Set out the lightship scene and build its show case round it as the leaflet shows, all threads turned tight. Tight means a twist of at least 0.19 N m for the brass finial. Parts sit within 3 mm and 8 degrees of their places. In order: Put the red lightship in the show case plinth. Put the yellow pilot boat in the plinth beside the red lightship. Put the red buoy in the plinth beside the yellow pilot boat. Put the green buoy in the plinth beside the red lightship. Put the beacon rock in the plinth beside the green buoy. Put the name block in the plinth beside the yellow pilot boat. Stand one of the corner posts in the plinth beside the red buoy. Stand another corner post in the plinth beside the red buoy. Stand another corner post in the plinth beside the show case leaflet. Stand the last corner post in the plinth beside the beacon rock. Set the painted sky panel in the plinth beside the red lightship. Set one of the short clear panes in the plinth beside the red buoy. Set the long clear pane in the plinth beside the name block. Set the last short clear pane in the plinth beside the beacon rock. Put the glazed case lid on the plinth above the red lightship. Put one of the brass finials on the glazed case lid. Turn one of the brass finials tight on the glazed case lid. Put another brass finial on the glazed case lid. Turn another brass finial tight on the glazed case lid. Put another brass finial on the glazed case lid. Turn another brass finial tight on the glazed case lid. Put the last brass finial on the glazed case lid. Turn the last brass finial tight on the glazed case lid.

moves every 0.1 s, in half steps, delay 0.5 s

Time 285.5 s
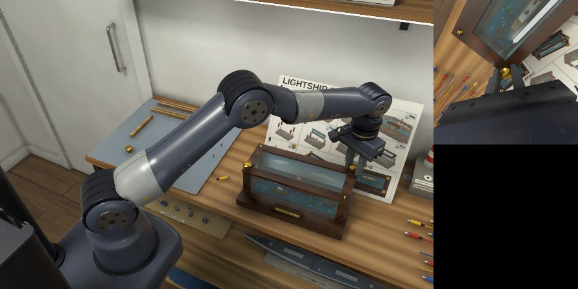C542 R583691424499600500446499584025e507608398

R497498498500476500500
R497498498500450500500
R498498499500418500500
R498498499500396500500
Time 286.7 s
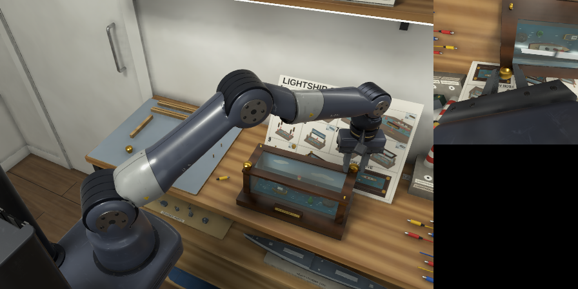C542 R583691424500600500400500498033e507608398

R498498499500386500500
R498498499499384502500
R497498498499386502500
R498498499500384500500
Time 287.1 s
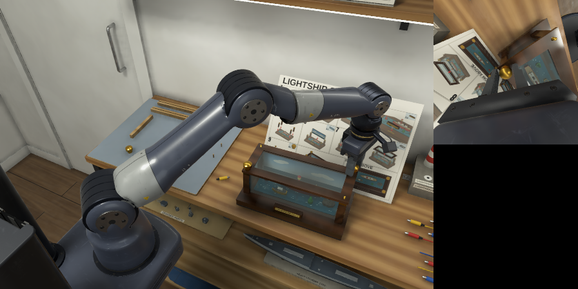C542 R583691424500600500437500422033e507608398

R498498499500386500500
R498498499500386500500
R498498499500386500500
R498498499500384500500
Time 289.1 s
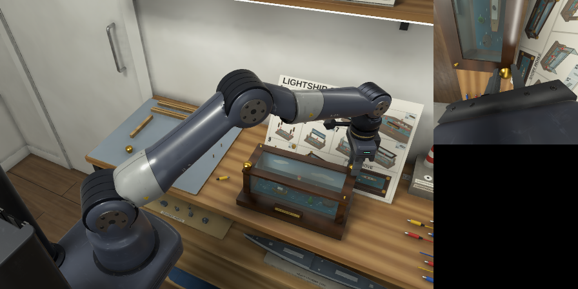C542 R583691424500600500506500600025e507608398

R498500499500612500500
R498500499500616500500
R498500499500614500500
R498500499500614500500
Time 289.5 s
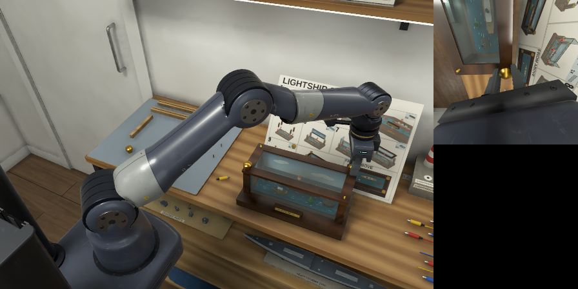C542 R583691424499600500526500597025e507608398

R498500499498614499500
R497500498498614499500
R497500498500616500500
R497500498501614498500
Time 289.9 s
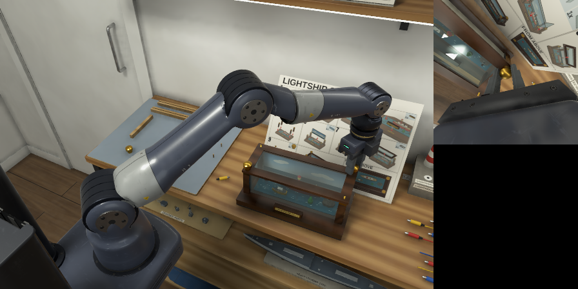C542 R583691424499600500583500556025e507608398

R497500498499614497500
R497500498500616500500
R497500498500616500500
R497500498500614500500
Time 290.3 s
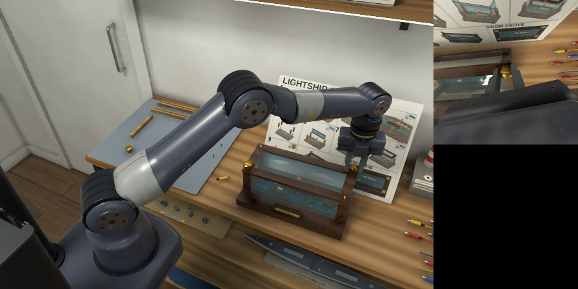C542 R583691424499600500593501463025e507608398

R497500498500614500500
R497500498500614500500
R497500498500614500500
R497500498500614500500
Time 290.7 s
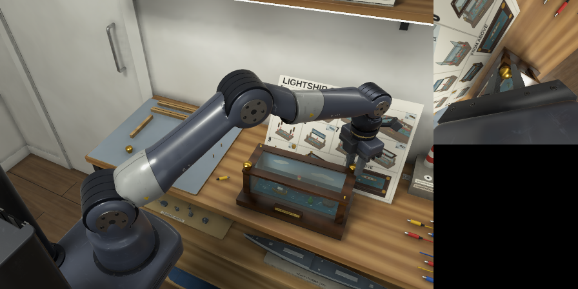C542 R583691424500600500531500405025e507608398

R498500499500616500500
R498500499500614500500
R498500499498616499500
R498500499498614499500
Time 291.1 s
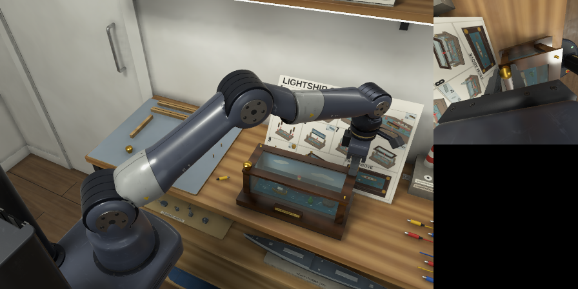C542 R583691424499600500456500410025e507608398

R498500499500614500500
R498500499501610498500
R498500499501586498500
R498500499498560499500
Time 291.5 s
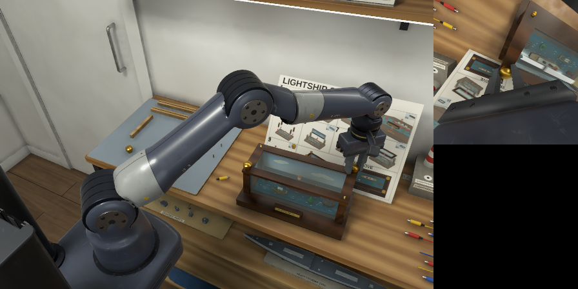C542 R583691424499600500401499486025e507608398

R498500499498532499500
R498500499500510500500
hold
hold
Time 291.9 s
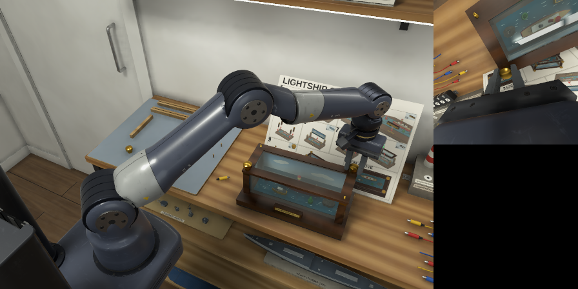C542 R583691424499600500425499566025e507608398

R498500499500498500510
R498500499500498500508
hold
hold
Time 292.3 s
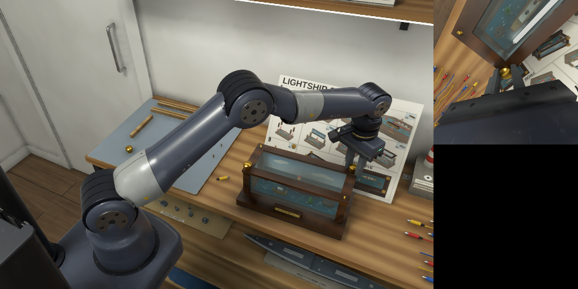C542 R583691424499600500447499585025e507608398

R498498499500486500500
R498498499500462500500
R498498499500434500500
R498498499500406500500
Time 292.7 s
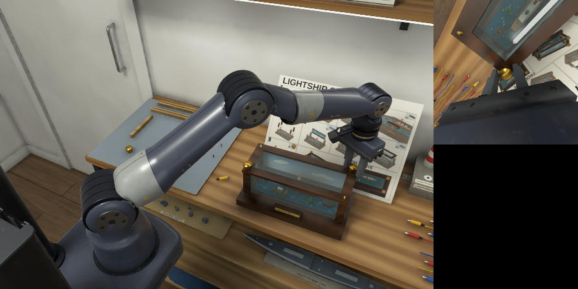C542 R583691424499600500446499584033e507608398

R498498499500390500500
R498498499500384500500
R498498499500384500500
R498498499502384501500
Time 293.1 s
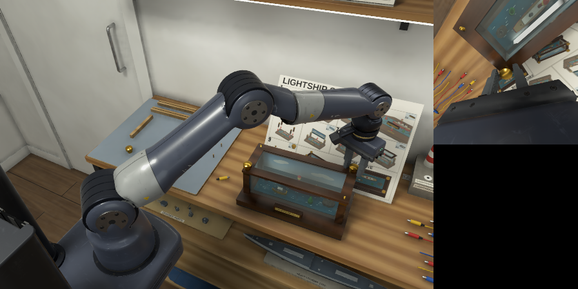C542 R583691424499600500439499580033e507609398

R498498499502384501500
R498498499500384500500
R498498499500386500500
R498498499500384500500
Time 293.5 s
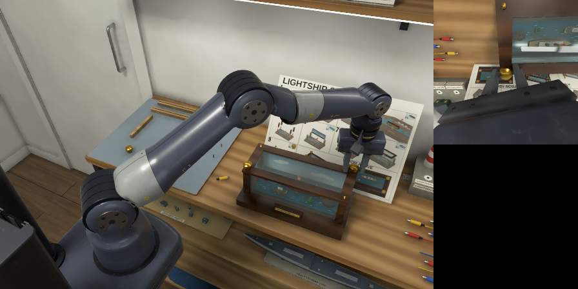C542 R583691424499600500402499519033e507608398

R497498498500384500500
R496498500500384500500
R498498499499386502500
R498498499499384502500
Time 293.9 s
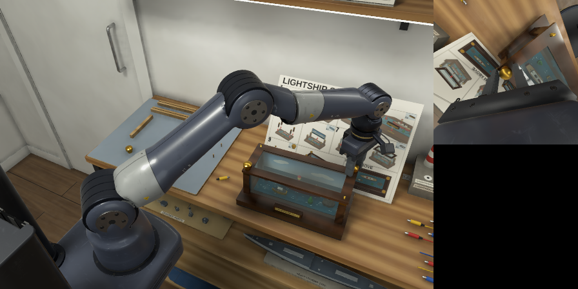C542 R583691424499600500430500428033e507608398

R498498499500384500500
R498498499500384500500
R498498499500382500500
R498498499500384500500
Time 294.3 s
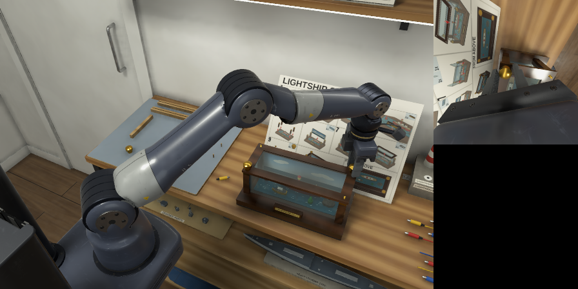C542 R583691424500600500511500401033e507608398

R498498499500400500500
R498498499500426500500
R498498499500452500467
hold
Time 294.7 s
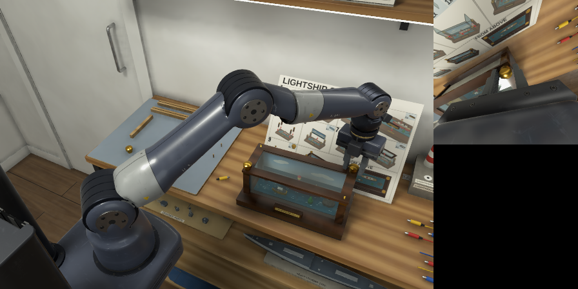C542 R583691424500600500584500445033e507608398

R498498499500496500500
hold
R498498499500512500500
R498498499500534500500
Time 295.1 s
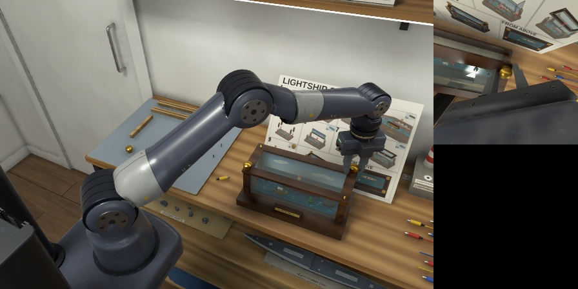C542 R583691424500600500599500516033e507608398

R498498499500562500500
R498498499500590500500
R498498499500606500500
R498498499500608500500
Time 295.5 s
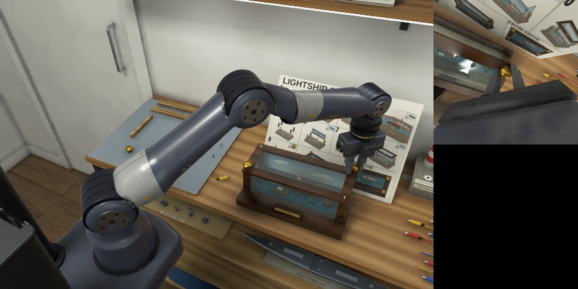C542 R583691424500600500597500525025e507608398

R498498499500610500500
R498498499500610500500
R498498499500612500500
R498498499498610499500
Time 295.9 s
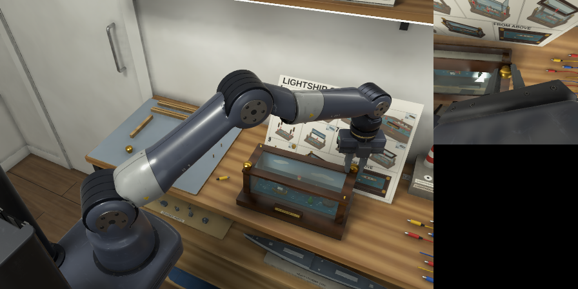C542 R583691424499600500598501480025e507608398

R498498499498610499500
R498498499498612499500
R498498499498610499500
R498498499498612499500
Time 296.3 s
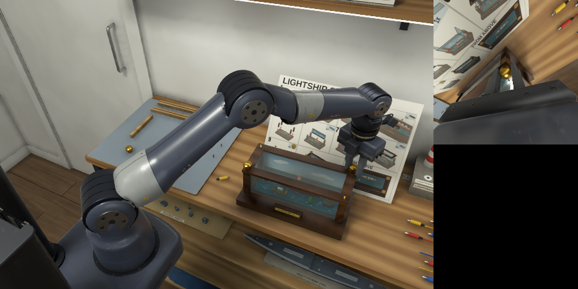C542 R583691424499600500552501414025e507608398

R498498499498596499500
R498498499498572499500
R498498499500546500500
R498498499500520500500
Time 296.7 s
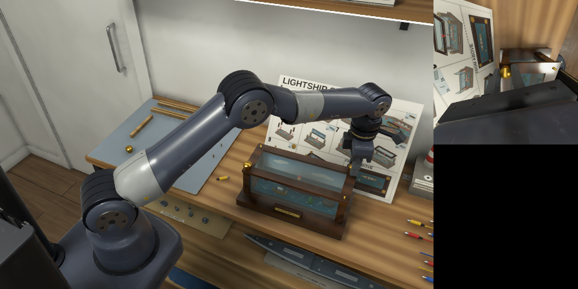C542 R583691424499600500471500404025e507608398

hold
hold
R498498499500522500500
R498498499500542500500
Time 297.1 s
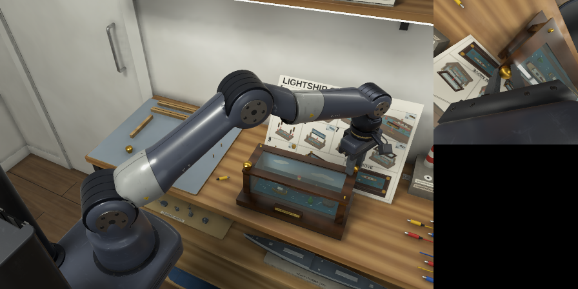C542 R583691424499600500416499446025e507608398

R498498499500532500500
hold
hold
R498498499500524500500
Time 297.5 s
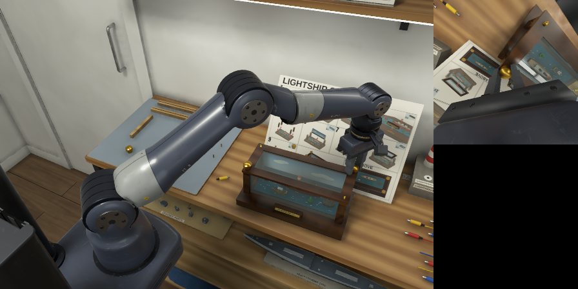C542 R583691424499600500412499453025e507608398

R498498499500542500500
R498498499500532500500
hold
hold
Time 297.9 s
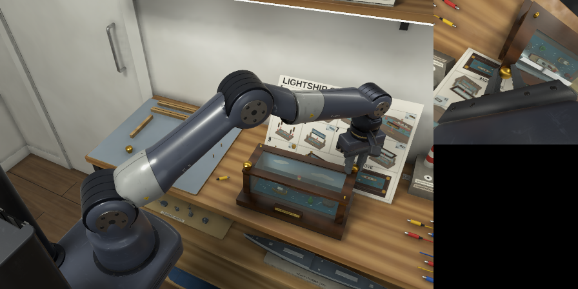C542 R583691424499600500404499471025e507609398

R498498499499524497500
R498498499499542497500
R498498499500530500500
hold
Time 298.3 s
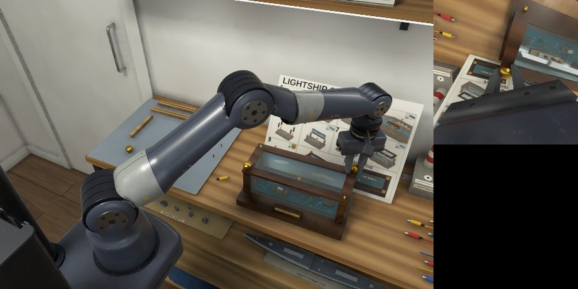C542 R583691424499600500400499491025e507609398

R497498498500504500500
hold
hold
R498498499500502500510
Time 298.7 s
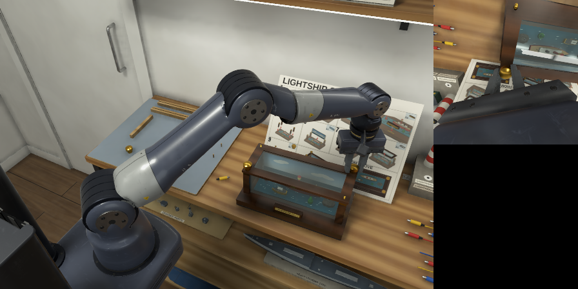C542 R583691424500600500400500503025e507608398

hold
hold
hold
R498496499
R497482498
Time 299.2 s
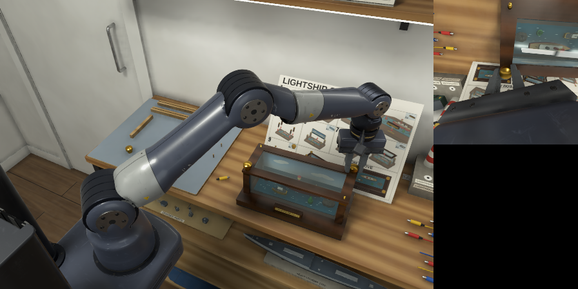C542 R583691424500600500401500511024e507608398

R497464498
R493440501500498500500
R485426506500494500500
R459442516500484500500
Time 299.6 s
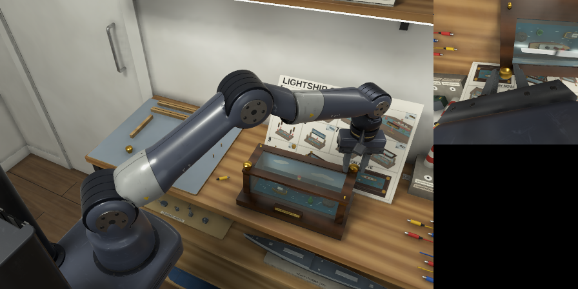C542 R583691424499600500401499512034e507608398

R431470525500472500500
R408496533500462500500
R396510538500458500500
R389518543500456500500
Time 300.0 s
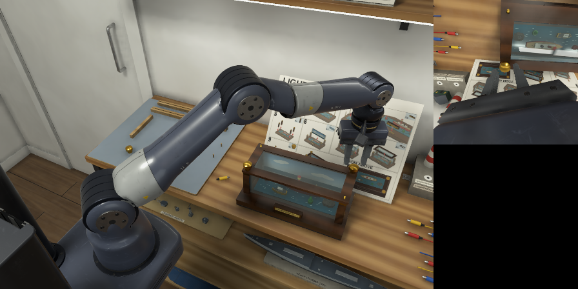C542 R582681425499600500401499511034e505605397

R387520542501454503500
R387520542501454503500
R387520542500454500503
R387520542500454500500
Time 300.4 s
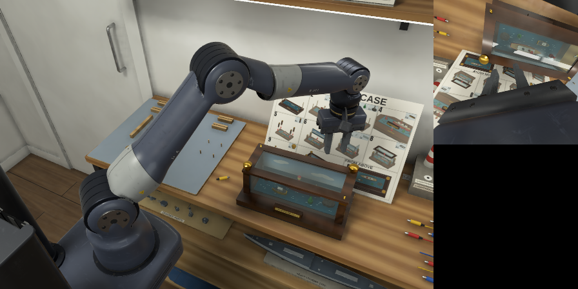C542 R566677430500600500401500488034e495593398

R390518541501454503500
R390518541501454503500
R387520542501454503500
R387520542502454501500
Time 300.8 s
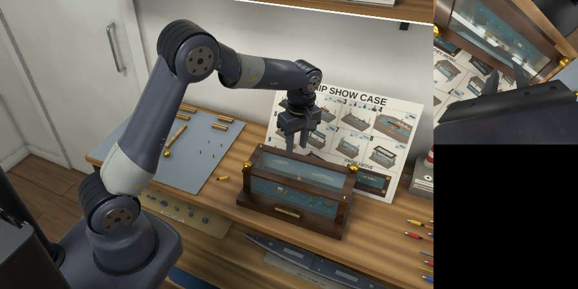C542 R542681440500600500411500454034e481582401

R389520543502454501500
R387520542499454502500
R390520541499454502500
R389520543502454501500
